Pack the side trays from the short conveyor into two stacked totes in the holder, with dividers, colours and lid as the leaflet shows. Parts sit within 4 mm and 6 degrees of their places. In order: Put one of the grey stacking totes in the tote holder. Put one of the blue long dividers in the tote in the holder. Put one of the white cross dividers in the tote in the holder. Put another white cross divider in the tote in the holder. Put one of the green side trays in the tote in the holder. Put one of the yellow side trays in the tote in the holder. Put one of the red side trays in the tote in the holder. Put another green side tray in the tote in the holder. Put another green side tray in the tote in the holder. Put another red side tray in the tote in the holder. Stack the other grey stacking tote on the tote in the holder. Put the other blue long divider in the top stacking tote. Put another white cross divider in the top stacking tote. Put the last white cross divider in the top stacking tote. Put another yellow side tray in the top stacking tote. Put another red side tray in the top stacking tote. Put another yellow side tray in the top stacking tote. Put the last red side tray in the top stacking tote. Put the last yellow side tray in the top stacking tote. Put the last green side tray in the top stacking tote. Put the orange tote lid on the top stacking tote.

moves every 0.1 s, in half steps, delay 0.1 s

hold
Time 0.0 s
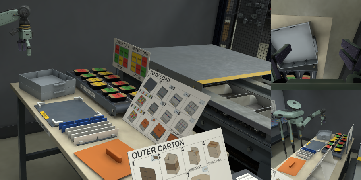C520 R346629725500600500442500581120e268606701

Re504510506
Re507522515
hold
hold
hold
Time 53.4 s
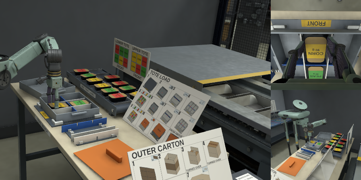C520 R410666633500600500445500583058e375609717

hold
R500500500
hold
R502490502
R508472503
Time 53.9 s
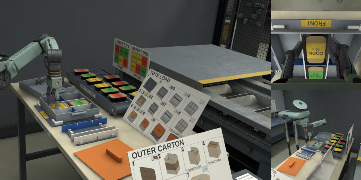C520 R410666633500600500445500584068e375609717

R531460510502500498500
R567462521504502494500e509482487
R594472531507502492500e515486485
R605478536507502490500e522492482
R607480537507502489500e525496482
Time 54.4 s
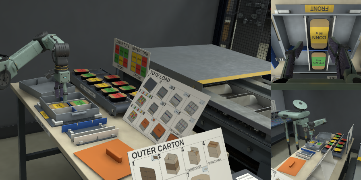C520 R422658637503600502446500584068e376606714

R609480537507502489500e530498480
R608480535507502489500e532496476
R608482535507502489500e532496474
R608480535507502489500e532498474
R611480537507502487500e536500471
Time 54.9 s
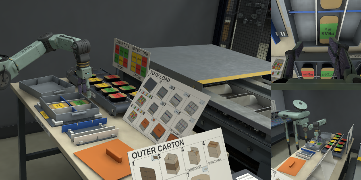C520 R450652646511599507447500585068e384605709

R609482537507502487500e537500469
R607482537507502487500e539500467
R594488531507502489500e535502469
R569500521
R543506513502500494500
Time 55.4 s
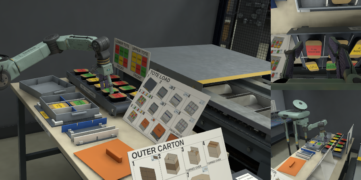C520 R478648655520597512449500586068e394606700

hold
hold
hold
hold
R502514500
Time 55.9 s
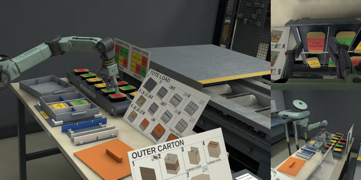C520 R483649657522597513449500586068e396607699

R502528500
R500536500
R498532500500500500497
R500520500
hold
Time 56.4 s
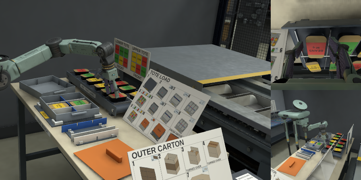C520 R483655657523596513449500586068e397610700

R500502500
R500502500500500500489
hold
R500500500
hold
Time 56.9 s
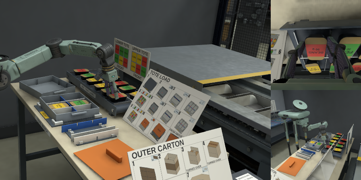C520 R484656657523596514449500586058e397611700

R500496500
R500482500e496486496
R496464500e494476494
R476448502500500502500e484472501
R449440506498498506500e469472514
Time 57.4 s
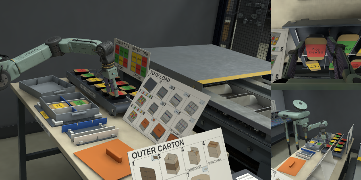C520 R483651657523597513449500586058e396608700

R423454512495498508500e453478530
R409474515493498510500e445486542
R398492516493498511500e440494545
R396498516493498513500e440500543
R397502514493498513500e438504543
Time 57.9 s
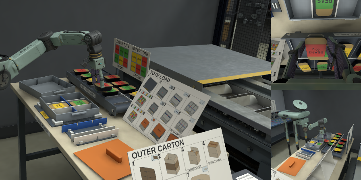C520 R461643660516598509447500585058e384604708

R397502514491498515500e437506541
R397502514491498515500
R396506516493498513500
R401516514493498511500
R411530511493498511500
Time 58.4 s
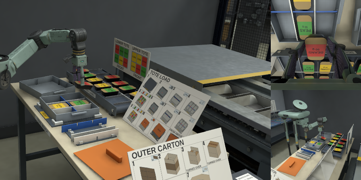C520 R434644664505600503446500584058e367606719

R441536507495498510500
R472536504498500506500e479516512
R490524501
hold
hold
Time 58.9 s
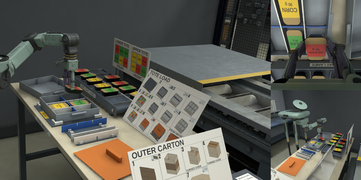C520 R424651666500600500445500584058e358611724

R500518500
R498536500
R498548500
R500548500498500502500
R502538502
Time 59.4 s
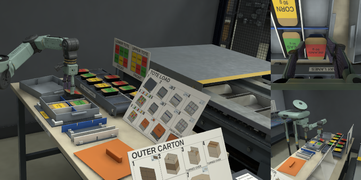C520 R423659666500600500445500584058e358614726

R502526502500500500500
R500512500
hold
hold
hold
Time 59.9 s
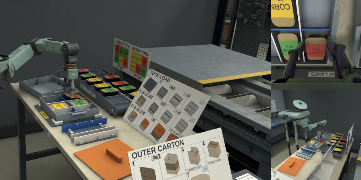C520 R424664666500600500445500584058e358617726

R500500500500500502510
hold
hold
hold
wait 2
R504492500500500498500
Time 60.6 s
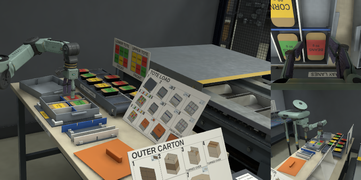C520 R424664666499600500445500584068e358617726

R512478503
R534468507502500496500e515478489
R565466513507500490500e531474482
R589468519509502487500e544476477
R599470520509502487500e550484476
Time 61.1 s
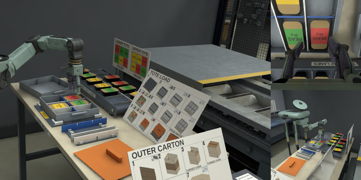C520 R433657668504600503445500584068e362613724

R601472522509502485500e550484472
R601472520509502485500e548484472
R601474522511500485500e549486470
R601476520511500483500e547488470
R587484517509502485500e540494473
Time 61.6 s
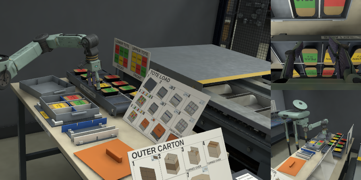C520 R460650673516598510446500584068e375609717

R563492513507502489500e527498482
R537500509
R516502503
hold
hold
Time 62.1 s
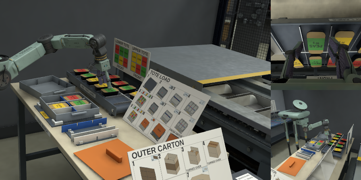C520 R472648675522597514447500585068e382609712

hold
hold
R500514500
R500530500
R500536500
R500532500500500500497
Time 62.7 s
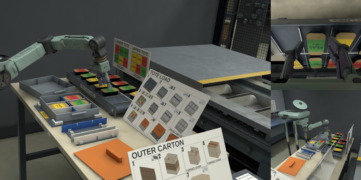C520 R471651676522596514447500585068e382610713

R500520500
hold
R500502500
R500500500500500500489
hold
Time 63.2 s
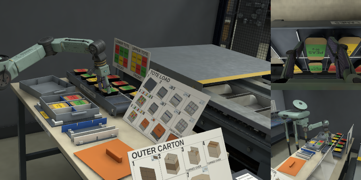C520 R472656676522596514447500585065e382613714

hold
hold
R500496500
R500480498
R497462492e497476492
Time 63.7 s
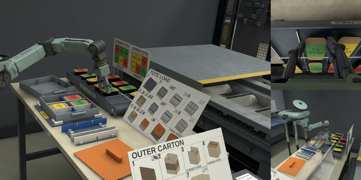C520 R472656676522596514447500585058e382613714

R479456464498500504500e501470486
R459462433493500510500e507474483
R447478410491498513500e516482481
R442492401491498515500e520488479
R442500401491498517500e522492480
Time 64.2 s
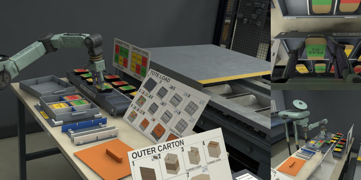C520 R463647661516598510446500584058e383607710

R442502401489498517500e524494478
R442504401489500515500e526496478
R445508407491500513500e526500478
R457518428493498511500e521506484
R475524458493498508500e515510491
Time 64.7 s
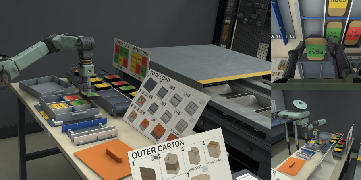C520 R448648636503600502445500584058e389605704

R488518479
hold
hold
hold
R502514502500500502500
